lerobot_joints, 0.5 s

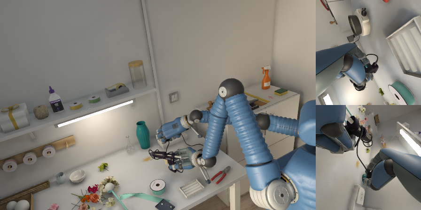R joints 85 -15 110 53 51 50 157, 831 355 149, 65 0 -76, 13 98 11, 28, tips 27 47 198, 37 100 199, 7 103 199, -22 97 194. L joints 147 -8 -11 141 -1 57 -75, 631 428 98, 60 71 -36, -68 69 24, 25, tips 27 -50 197, 37 -103 200, 7 -97 200, -22 -91 193. Torso joints 59. Camera -441 898 1082, 84 -34 -43, -44 -89 -15
{"right_j1.pos": 85.4, "right_j2.pos": -14.5, "right_j3.pos": 109.6, "right_j4.pos": 53.2, "right_j5.pos": 51.2, "right_j6.pos": 49.8, "right_j7.pos": 156.6, "right_grip.pos": 18, "right_thumb_x.pos": 27.3, "right_thumb_y.pos": 47.2, "right_thumb_z.pos": 197.8, "right_index_x.pos": 37.2, "right_index_y.pos": 99.8, "right_index_z.pos": 199.3, "right_middle_x.pos": 7.5, "right_middle_y.pos": 102.7, "right_middle_z.pos": 199.1, "right_ring_x.pos": -21.8, "right_ring_y.pos": 96.5, "right_ring_z.pos": 193.6, "left_j1.pos": 147.0, "left_j2.pos": -7.8, "left_j3.pos": -10.8, "left_j4.pos": 140.7, "left_j5.pos": -1.1, "left_j6.pos": 56.9, "left_j7.pos": -74.6, "left_grip.pos": 16, "left_thumb_x.pos": 27.4, "left_thumb_y.pos": -49.5, "left_thumb_z.pos": 196.8, "left_index_x.pos": 37.2, "left_index_y.pos": -103.4, "left_index_z.pos": 199.8, "left_middle_x.pos": 7.2, "left_middle_y.pos": -97.2, "left_middle_z.pos": 200.0, "left_ring_x.pos": -22.0, "left_ring_y.pos": -90.6, "left_ring_z.pos": 192.5, "t1.pos": 58.6}

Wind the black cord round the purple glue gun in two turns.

{"right_j1.pos": 90.6, "right_j2.pos": -10.6, "right_j3.pos": 114.0, "right_j4.pos": 53.8, "right_j5.pos": 56.6, "right_j6.pos": 55.0, "right_j7.pos": 154.3, "right_grip.pos": 9, "right_thumb_x.pos": 29.6, "right_thumb_y.pos": 83.8, "right_thumb_z.pos": 185.5, "right_index_x.pos": 36.6, "right_index_y.pos": 78.5, "right_index_z.pos": 192.6, "right_middle_x.pos": 7.5, "right_middle_y.pos": 90.8, "right_middle_z.pos": 195.4, "right_ring_x.pos": -21.8, "right_ring_y.pos": 96.5, "right_ring_z.pos": 193.7, "left_j1.pos": 137.7, "left_j2.pos": -9.7, "left_j3.pos": -9.5, "left_j4.pos": 135.4, "left_j5.pos": 6.6, "left_j6.pos": 80.7, "left_j7.pos": -87.9, "left_grip.pos": 7, "left_thumb_x.pos": 30.0, "left_thumb_y.pos": -83.5, "left_thumb_z.pos": 184.6, "left_index_x.pos": 36.7, "left_index_y.pos": -81.1, "left_index_z.pos": 192.2, "left_middle_x.pos": 7.8, "left_middle_y.pos": -83.9, "left_middle_z.pos": 194.3, "left_ring_x.pos": -21.7, "left_ring_y.pos": -88.4, "left_ring_z.pos": 191.6, "t1.pos": 59.9}
